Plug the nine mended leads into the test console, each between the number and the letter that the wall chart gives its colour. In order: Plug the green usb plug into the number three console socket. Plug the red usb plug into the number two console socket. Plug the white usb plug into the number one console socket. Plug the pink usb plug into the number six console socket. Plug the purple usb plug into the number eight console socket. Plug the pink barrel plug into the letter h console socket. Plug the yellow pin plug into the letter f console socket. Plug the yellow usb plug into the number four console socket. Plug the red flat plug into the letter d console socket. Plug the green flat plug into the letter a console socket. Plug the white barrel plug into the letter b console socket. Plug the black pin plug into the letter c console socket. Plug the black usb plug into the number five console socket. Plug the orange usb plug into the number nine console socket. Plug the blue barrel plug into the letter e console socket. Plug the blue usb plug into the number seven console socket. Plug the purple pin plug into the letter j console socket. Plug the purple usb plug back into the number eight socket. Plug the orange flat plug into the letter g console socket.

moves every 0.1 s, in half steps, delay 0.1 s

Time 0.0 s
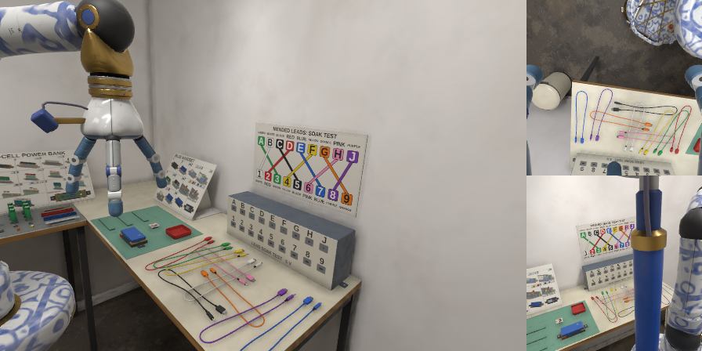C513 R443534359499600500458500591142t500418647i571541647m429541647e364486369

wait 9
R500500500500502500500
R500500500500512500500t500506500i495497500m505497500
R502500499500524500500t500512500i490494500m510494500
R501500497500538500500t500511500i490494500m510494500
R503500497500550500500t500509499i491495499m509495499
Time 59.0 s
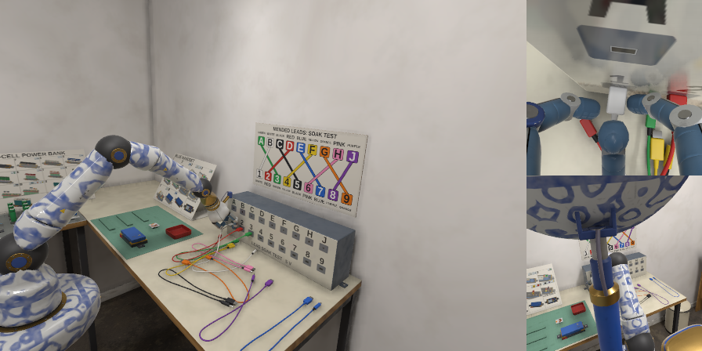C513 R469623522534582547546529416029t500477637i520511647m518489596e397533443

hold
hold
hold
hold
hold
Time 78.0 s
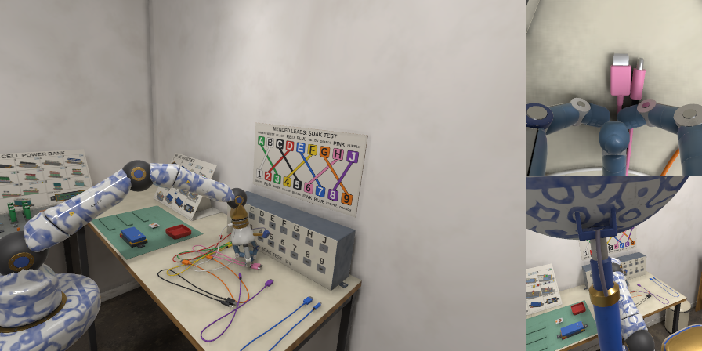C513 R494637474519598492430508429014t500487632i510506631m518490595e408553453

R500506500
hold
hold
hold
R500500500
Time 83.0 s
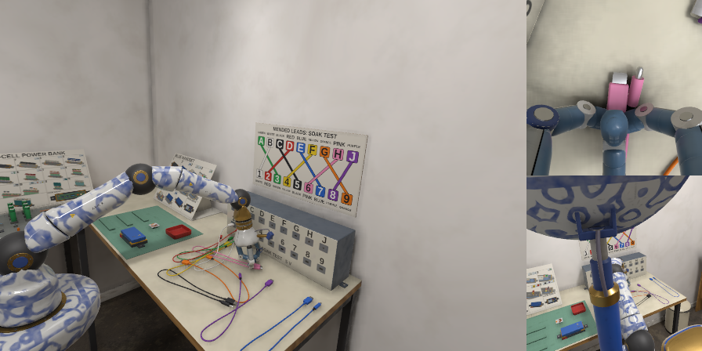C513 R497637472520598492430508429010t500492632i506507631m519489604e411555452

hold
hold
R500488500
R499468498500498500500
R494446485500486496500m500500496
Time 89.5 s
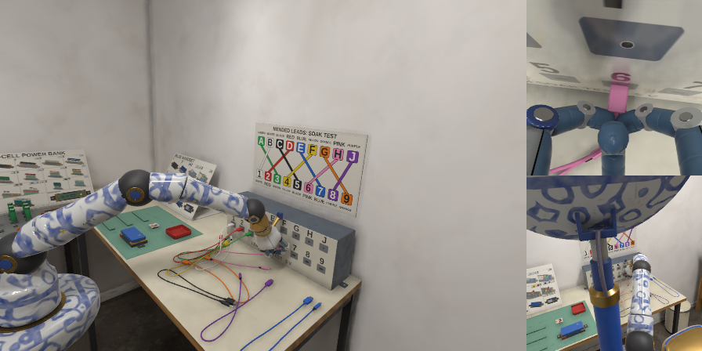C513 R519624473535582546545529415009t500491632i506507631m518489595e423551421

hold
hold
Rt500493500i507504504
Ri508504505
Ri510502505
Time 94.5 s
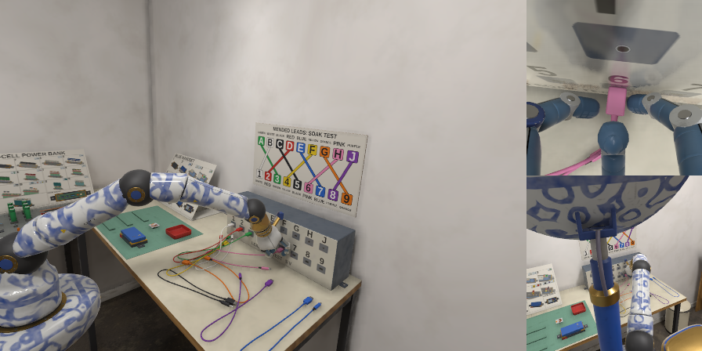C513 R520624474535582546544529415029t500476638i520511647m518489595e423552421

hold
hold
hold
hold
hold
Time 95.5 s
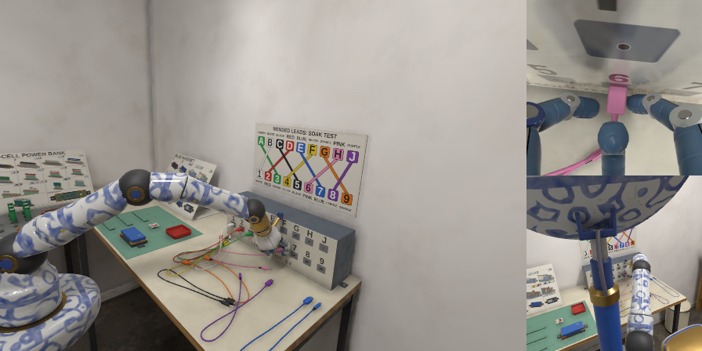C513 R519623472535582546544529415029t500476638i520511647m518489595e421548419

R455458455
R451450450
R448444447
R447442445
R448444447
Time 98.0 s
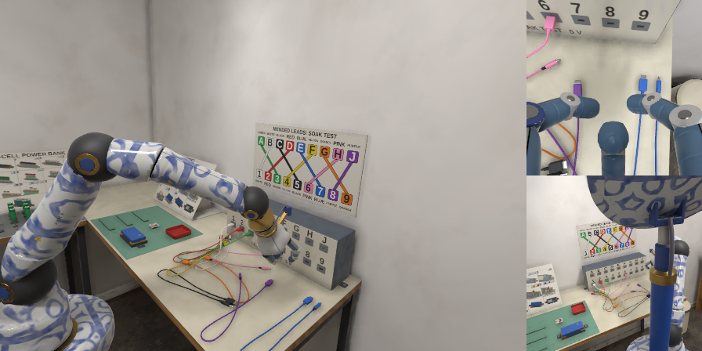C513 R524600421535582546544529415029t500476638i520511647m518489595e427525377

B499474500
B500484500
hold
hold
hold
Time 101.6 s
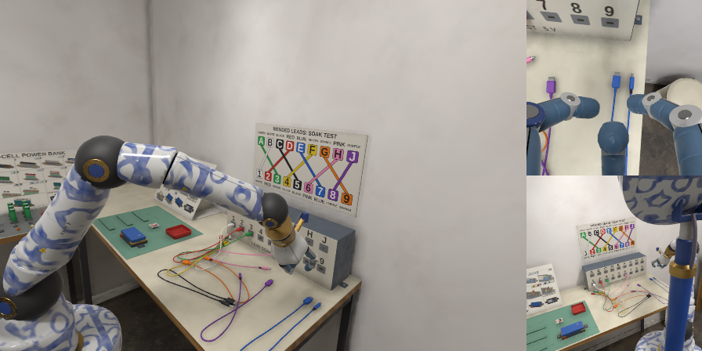C513 R531600415535582546544529415029t500476638i520511647m518489595e433525371

hold
hold
hold
hold
hold
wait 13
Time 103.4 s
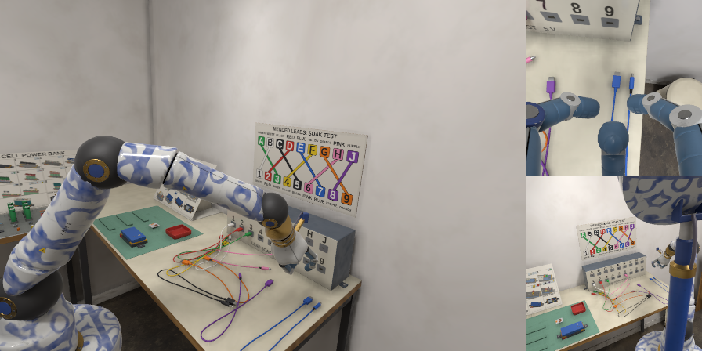C513 R531600415535582546544529415029t500476638i520511647m518489595e433525371

hold
hold
R499502503t500503498i503502500m499501504
R492510512497500503500t500511495i513508493m473516536
R481522522491498505500t500510495i508505486m471517537
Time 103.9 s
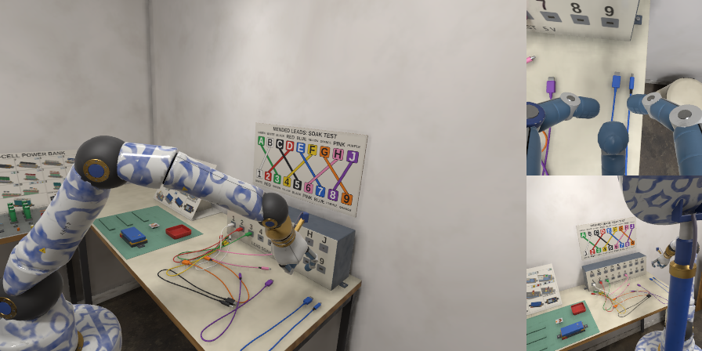C513 R530601415535582546544529415028t500477637i521512647m517490598e433525372

R469536537486498507500i505503487
R460546547483498511500i497498492
R454552555480498514500i492495498
R451556559478498515500i490494500
R448560562476498515500i489494500
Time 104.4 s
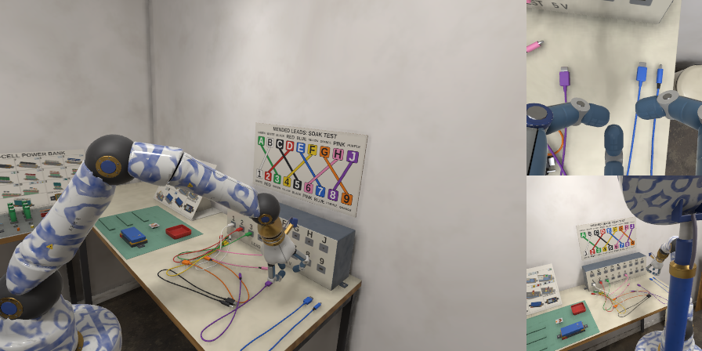C513 R520612426526591534543520412019t500486633i523513633m489506632e433526383

R450558559478498515500t500501499i499499498m501500499
R459546550481498511500t500505497i497498496m506497496
R469536537484498508500t500501500i496498500m500501500
R478524527489498506500t500499501i497499501
R487516518495498504500i498499502
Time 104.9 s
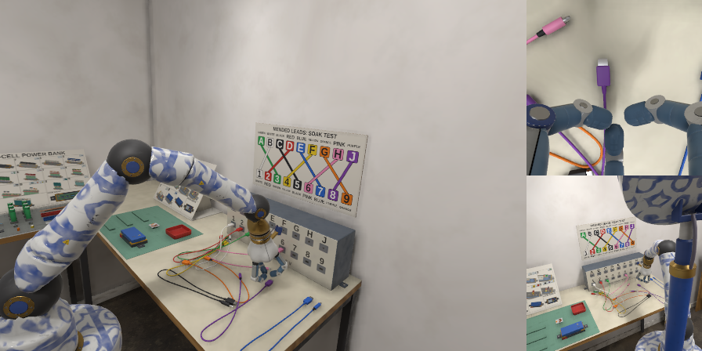C513 R509625439515597517543509410010t500489632i515509632m491505631e434530395

R492506507i497498500
R496502501498500501500m499500501
Ri498499500
hold
hold
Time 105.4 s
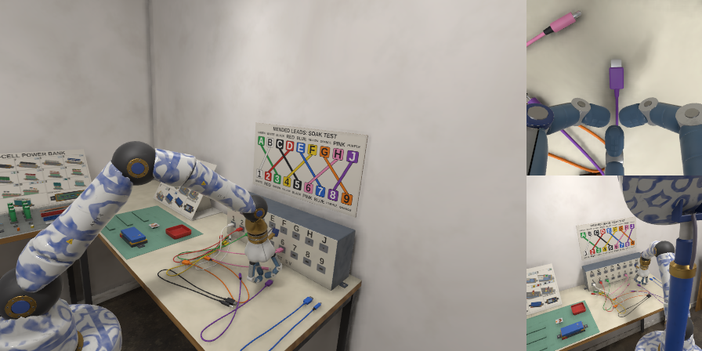C513 R508627440514598515544508410011t500487633i512507632m488507633e434530396

hold
R502500499
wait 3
Rm507496501
Rm511494494
Rm512493489
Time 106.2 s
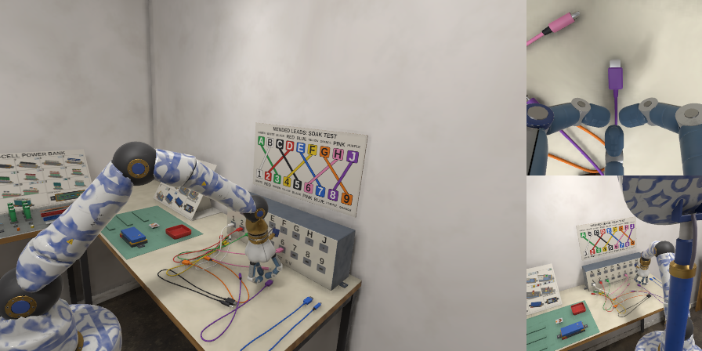C513 R508627440514598515544508410009t500487633i512507633m491505634e435530396

Rm512493489
Rm511494488
Rm510494487
Rm509495487
Rm508495486
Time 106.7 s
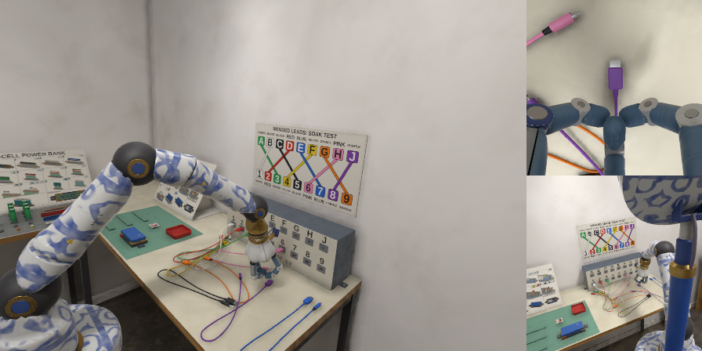C513 R508627440514598515544508410008t500487633i512507633m508495615e435530396

Rm507496486
Rm506496486
Rm504498490
hold
hold
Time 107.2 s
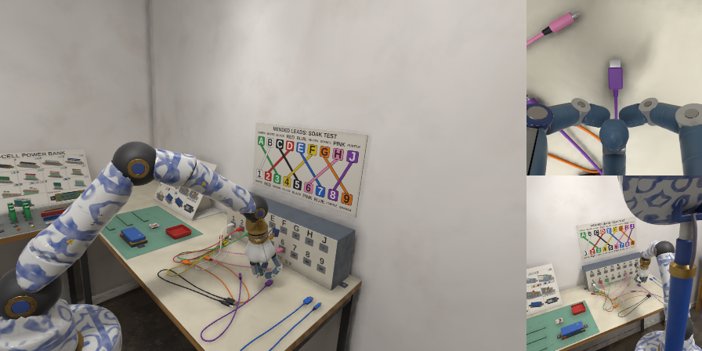C513 R508627440514598515544508410015t500487633i512507633m517490597e435530396

R503520501500498500500
R508540504500496500500
R508542504
R503530501
R500520500
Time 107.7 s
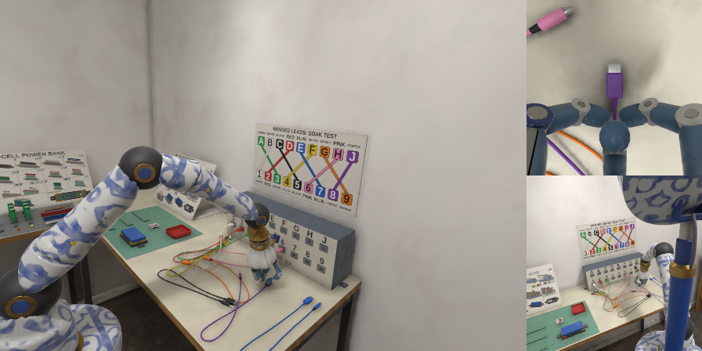C513 R509634441513598516545508411016t500487633i512507633m518490596e438533398

R500514500
R501508504
R502504506
R505502507
R505502507
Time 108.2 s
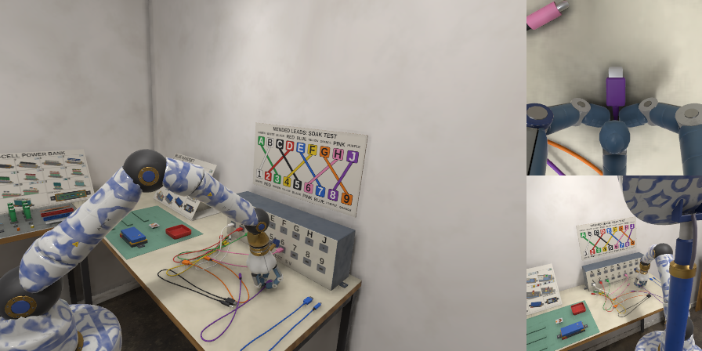C513 R510637441514598516545508411016t500487633i512507633m518490596e439535399

R501504504
R501506502
hold
hold
hold
hold
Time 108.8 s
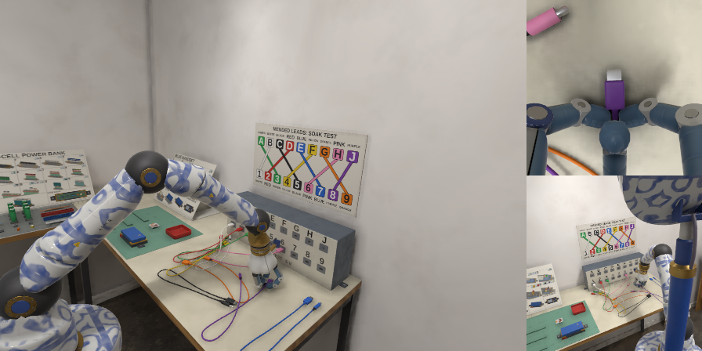C513 R510637442514598516545508411015t500487632i512507632m518490596e440535399

Rt500502501i498498500m490506524
R500500500t500504501i496497500m479512537
R503500501
Rt500505500i496498500
R503504503t500505499i495496499
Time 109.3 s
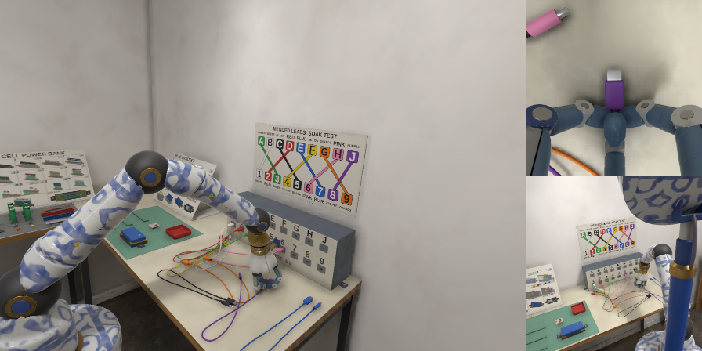C513 R510637442514598516545508411003t500490633i509507634m507497623e440535399

Rt500506499
Rt500503497i497496496m493503508
Rt500505496i494494495m496501507
Rt500506495i493493494m497500506
Ri493493494
Rt500507495i492493493m497500505
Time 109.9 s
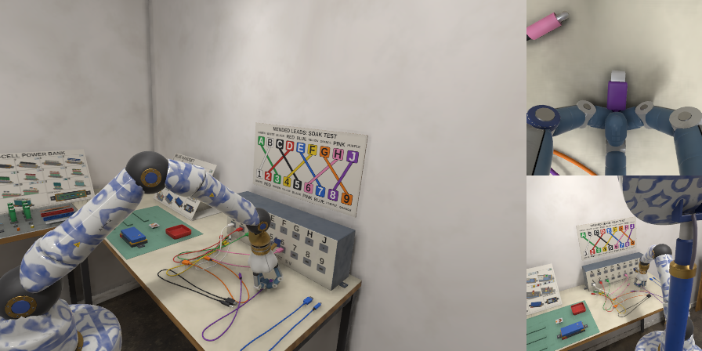C513 R511637443514598516545508411002t500491633i507507634m508497623e440536399

Rm505496492
hold
R500504500m505496492
Rt500506496i494493495m505497491
Rm505497491
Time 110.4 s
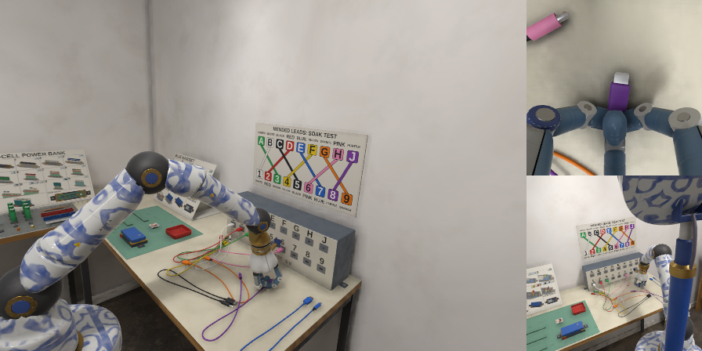C513 R511637443514598516545508411005t500492632i506507632m514492614e440536399

Rm504497491
Rm503498492
Rm502499493
hold
hold
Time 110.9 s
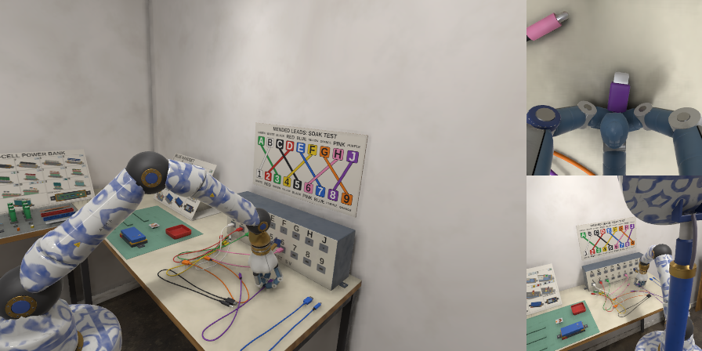C513 R511637443514598516545508411009t500492633i506507632m519490601e440536399

R500500500
R500484500
R502466499502500499500
R513450501507500495500
R526444501514500493500
R535456496523500487500
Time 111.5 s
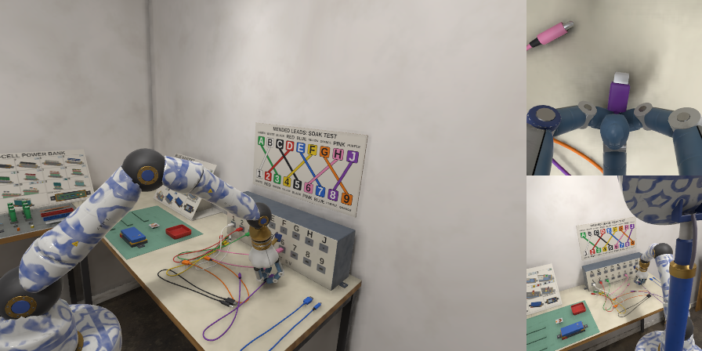C513 R513629443516597519545510411009t500492633i506507632m519490601e438533396

R536472489528500483500
R538484488530500483500e512492440
R541492491530502483500
R554506508527502486500
R562518528521500488500
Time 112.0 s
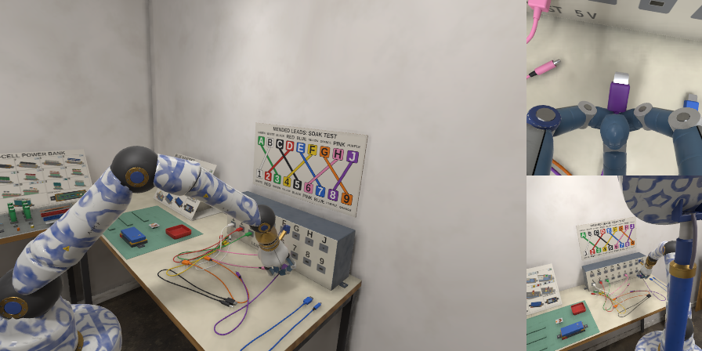C513 R523623442529586542547525415009t500492633i505507632m519490601e442533384

R556524535514500493500
R537520531507500495500
R524514523
R514510516
R509506507
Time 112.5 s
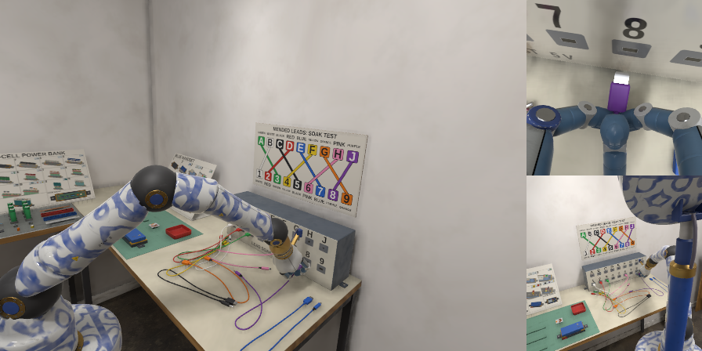C513 R535628450533581548549529418009t500492633i505507632m519490601e450541386

R506504504
R503502503502500499500
hold
hold
hold
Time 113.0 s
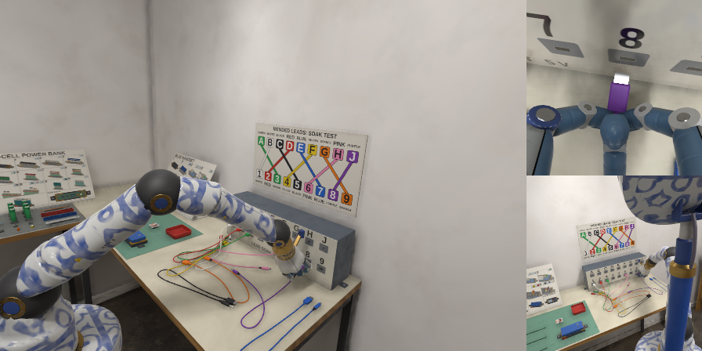C513 R536629451533581549549530418009t500492633i505507632m519490601e451542386

R505500502
R508500505
R508500505
R507498506
R505498507
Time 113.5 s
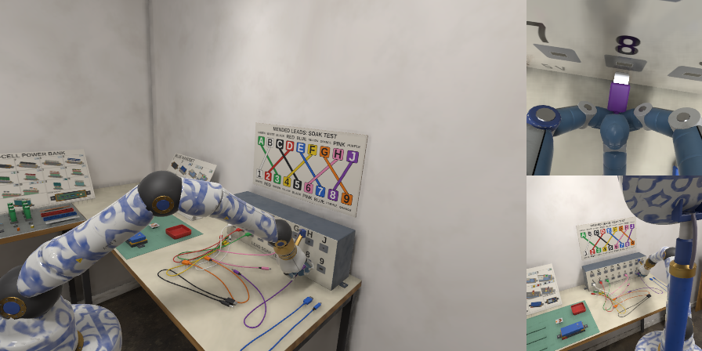C513 R537629452533581549549530418009t500492633i505507632m519490601e452544387

R505498507
R506496504
R503494503
R503492501
R503488501
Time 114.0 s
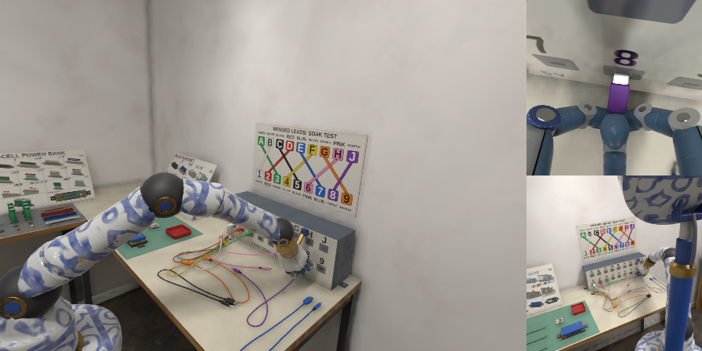C513 R538628453533581549549530418009t500492633i505507632m519490601e452544388

R503488501
R503488503
R503488503498502501500
R505486502
R506486504498500501500t500505497m499500496
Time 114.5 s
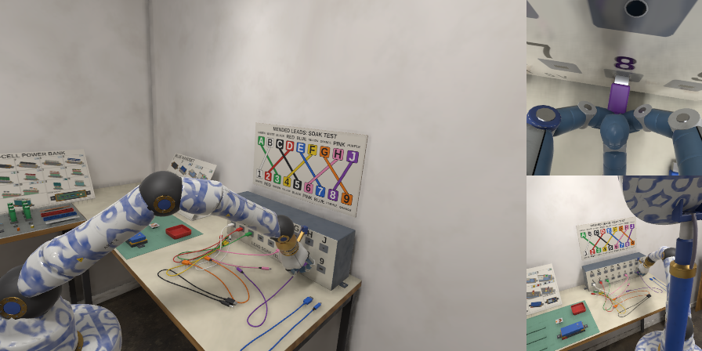C513 R538626453533581548548529417009t500492633i504507631m519490601e451543389

R506486504
Rm499500496
Rm500500497
Rt500505496
Rt500503498
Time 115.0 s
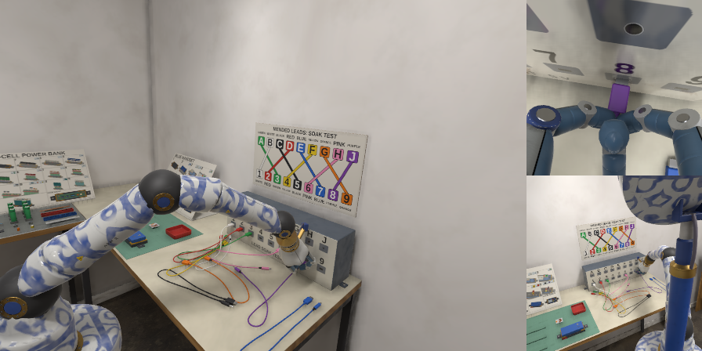C513 R538625453532582547548529417008t500492633i504507631m518490596e451543390

hold
hold
hold
hold
hold
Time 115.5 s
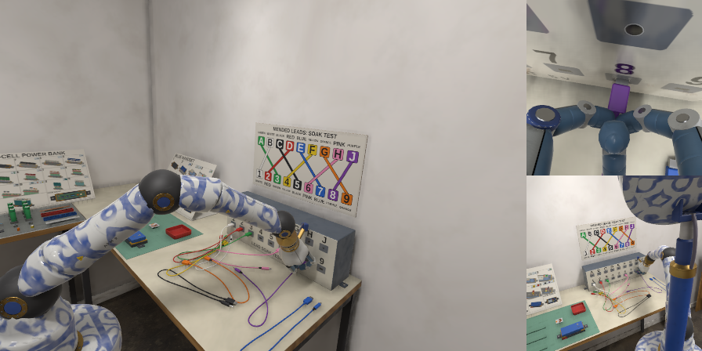C513 R538624453532582547548529417009t500492633i504507631m518490595e451543390

hold
hold
R510496505
R514496508
R517496511
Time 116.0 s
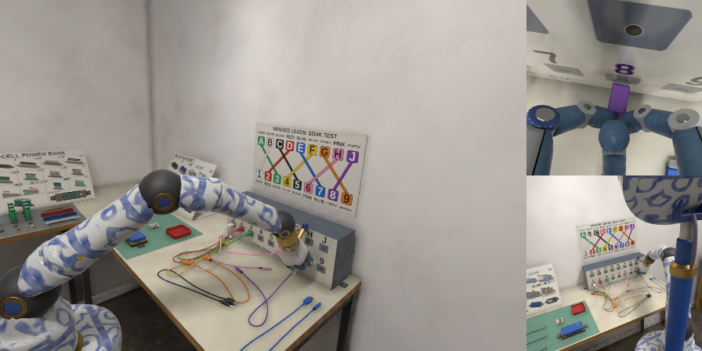C513 R539624453532582547548529417009t500492633i504507631m518490595e451544390

R520496514
R518496513
R518496513
hold
hold
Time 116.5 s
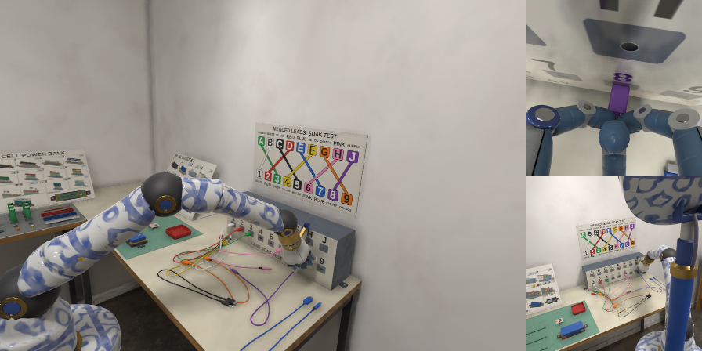C513 R539624454531582547549529418009t500492633i504507631m518490595e452545391

R511498507t500502499
R505498502
R505498502
R505498502
hold
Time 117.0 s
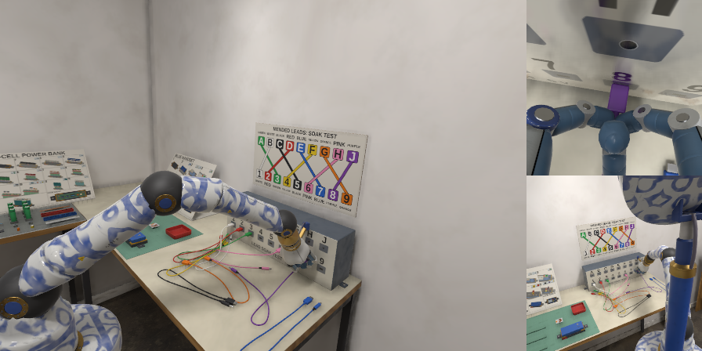C513 R540624454532582548548529417009t500491633i504506631m518490595e451544390

hold
Rt500500499i498497499
Rt500494499i506503502
Rt500494500i509503506
Rt500494500i510500505
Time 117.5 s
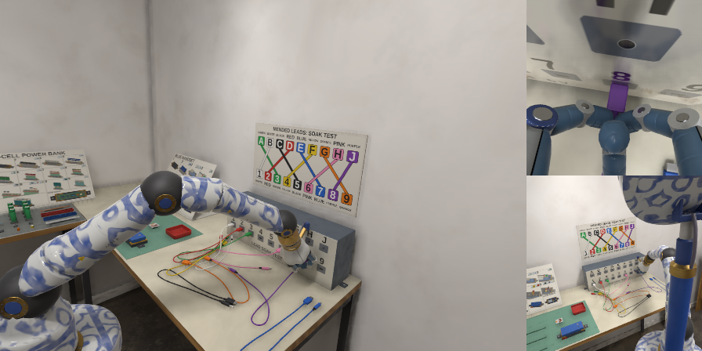C513 R540624454532582547548529417012t500489632i506507632m518490595e451544390

Rt500493501i512499505
Rt500492502i512499505
Rt500491503i512499505
Rt500490504i512499505
hold
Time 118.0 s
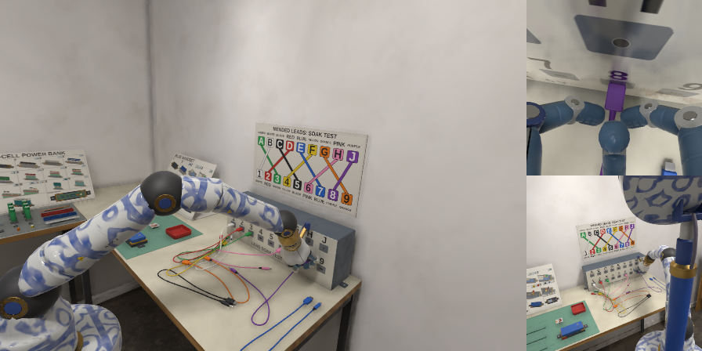C513 R540623454533582548548529417025t500478633i516509637m518490595e451544391

Rt500501502i497503502
Ri492504501
Rt500503501i494503501
Ri498499502
Rt500500501i501497502
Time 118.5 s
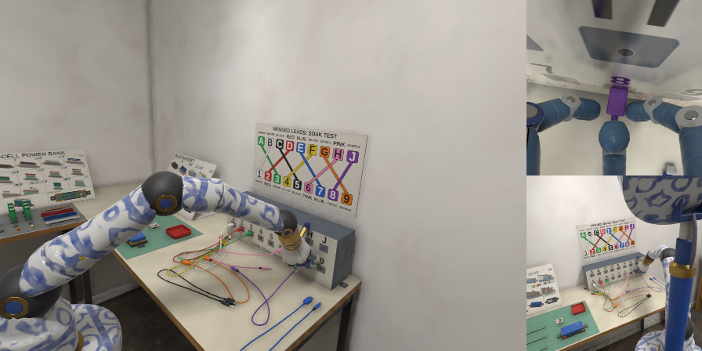C513 R540624454533582548548529417026t500477636i514512640m518490595e451544391

Ri501497502
Ri502499502
Rt500499501i502498502
Ri502497502
Ri502497502
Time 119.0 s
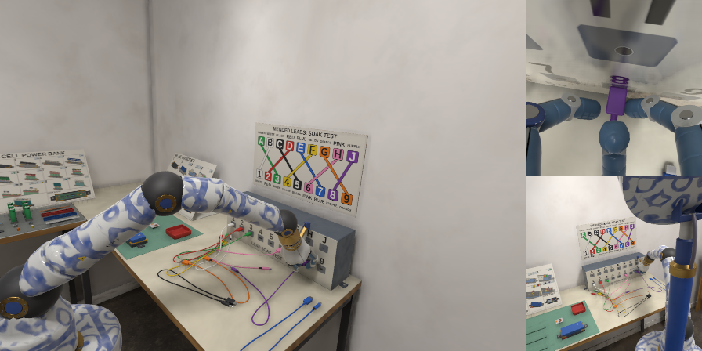C513 R540624454533582548548529417027t500477638i517510644m518490595e451544391

Ri502498502
Ri503500502
Ri503503503
Ri504505502
Ri502505501
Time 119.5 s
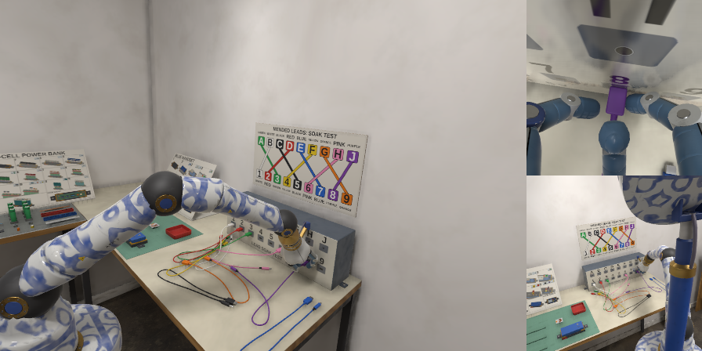C513 R540624454533582548548529417029t500476638i521510647m518490595e451544391

R500500500i499501499
Ri498499499
Ri498498499
hold
hold
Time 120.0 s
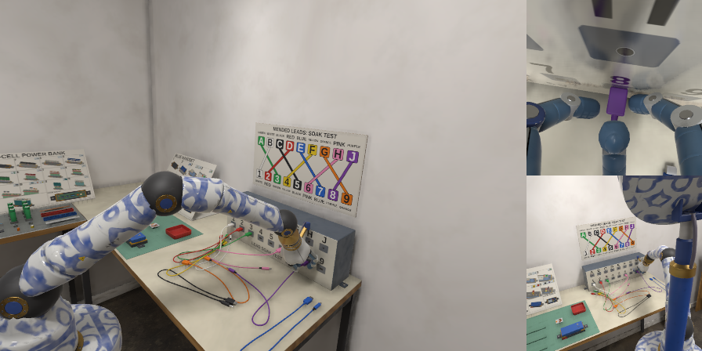C513 R540624454533582548548529417030t500476638i520512647m518490595e451544391

hold
hold
hold
hold
hold
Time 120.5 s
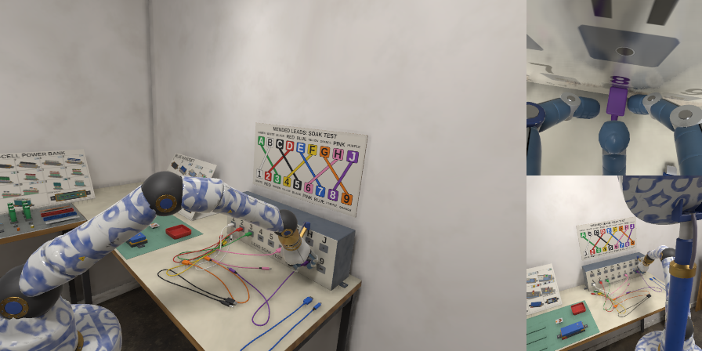C513 R540624454533582548548529417029t500476638i520512647m518490595e451544391

hold
hold
hold
hold
hold
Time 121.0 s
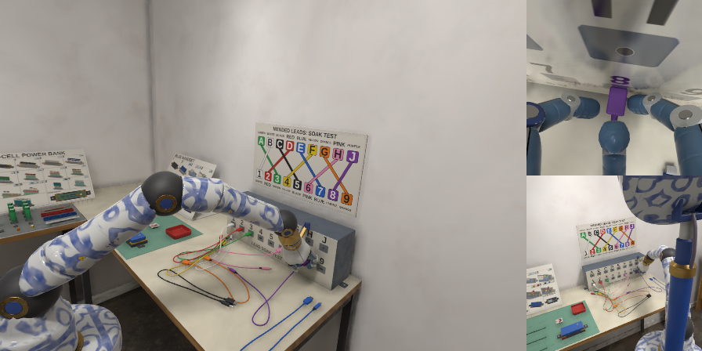C513 R540624454533582548548529417029t500476638i520512647m518490595e451544391

hold
hold
hold
hold
hold
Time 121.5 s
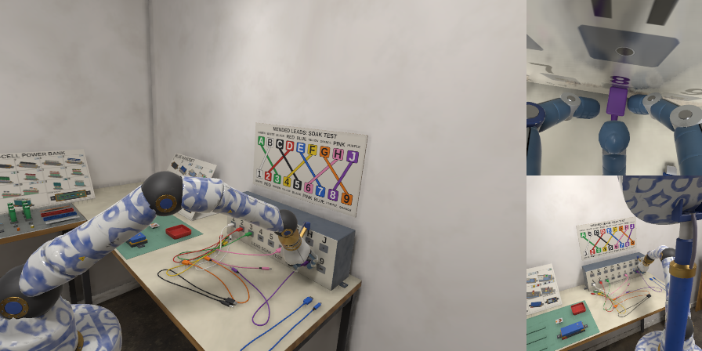C513 R540624454533582548548529417029t500476638i520512647m518490595e451544391

hold
hold
hold
hold
hold
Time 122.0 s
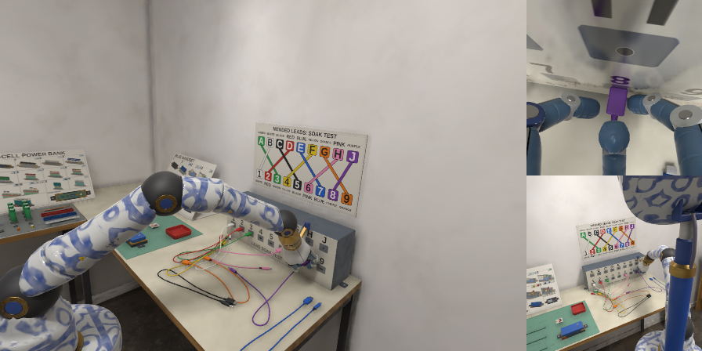C513 R540624454533582548548529417029t500476638i520512647m518490595e451544391

hold
hold
hold
hold
hold
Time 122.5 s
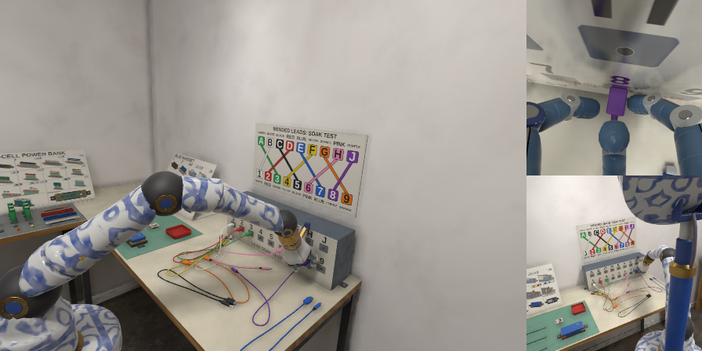C513 R540624454533582548548529417029t500476638i520512647m518490595e451544391

hold
hold
hold
hold
hold
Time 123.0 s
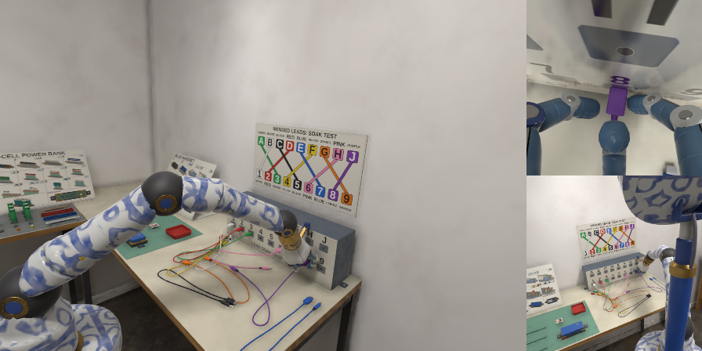C513 R540624454533582548548529417029t500476638i520512647m518490595e451544391

hold
hold
hold
hold
hold
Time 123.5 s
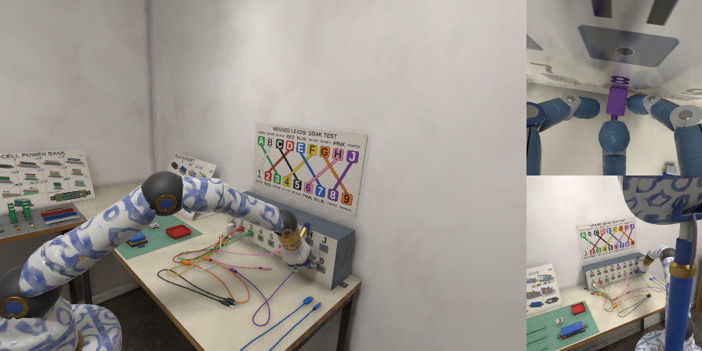C513 R540624454533582548548529417029t500476638i520512647m518490595e451544391

hold
hold
hold
hold
hold
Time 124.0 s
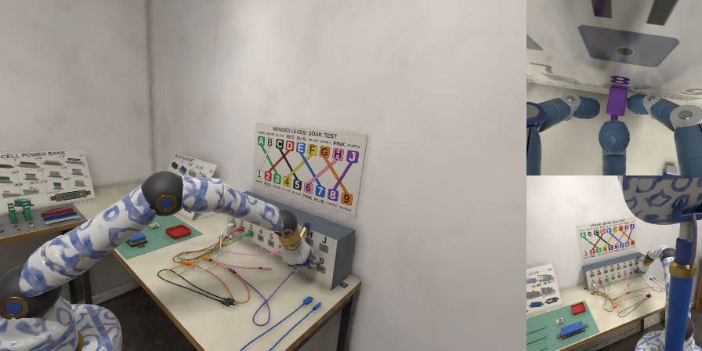C513 R540624454533582548548529417029t500476638i520512647m518490595e451544391

hold
R487492488t500509495i513507494m477513532
R473484474498502501500i508504487m469518538
R454476464496508501500i506503487m471517531
R439474461495516504500t500502498i498499492
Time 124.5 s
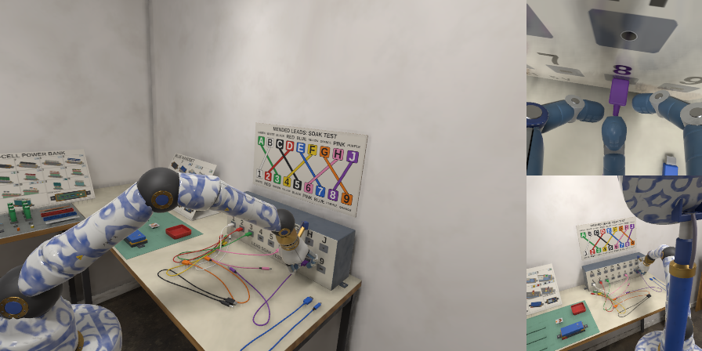C513 R536622451533582547547528416016t500484634i526515638m498501626e446538388

R422474474490528508500i493496497
R414474492485542512500i491495499
R420474519483552517500i489494499
R429474537484558519500t500502499i499499498m502499499
R435476550484560519500t500505497i497498496m506496496e446502578
